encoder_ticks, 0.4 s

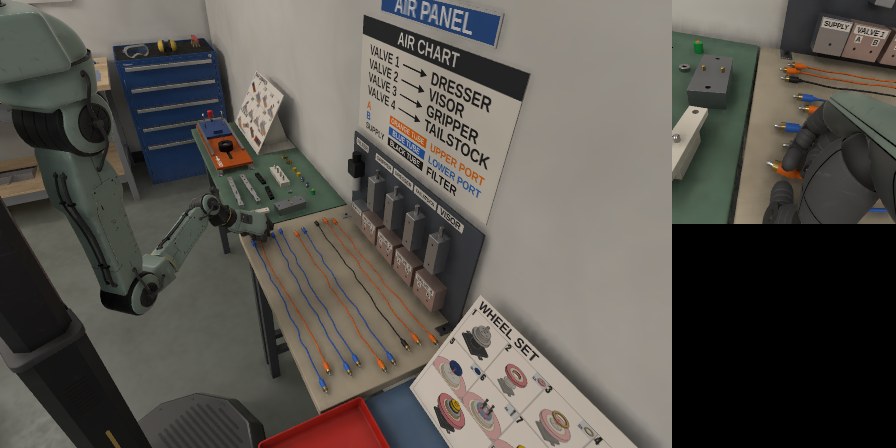R joints -26 -8 105 -30 -65 82, 538 137 8, 29 28 -92, 73 -68 2, 5, tips 23 39 128, 24 72 129, 8 52 90, -13 48 80. Torso joints 744. Base. Camera -123 -789 889, 61 52 -60, 65 -76 1
1751,1959,3247,1703,1306,2976,5,23,39,128,24,72,129,8,52,90,-13,48,80,744,0,0,2048

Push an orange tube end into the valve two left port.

1754,1962,3230,1714,1311,2975,0,22,44,128,24,66,131,7,53,89,-13,48,79,743,0,0,2048
